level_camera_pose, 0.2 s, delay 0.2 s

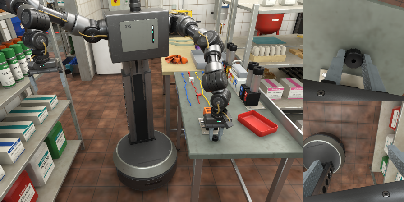R -482 401 858, 0 100 0, -97 0 -25, 110. L 269 642 751, 0 100 0, -100 0 1, 29. Base. Camera 660, -2 50 86, 100 4 0
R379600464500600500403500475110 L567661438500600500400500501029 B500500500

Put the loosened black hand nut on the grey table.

L567661438500600500400500501046
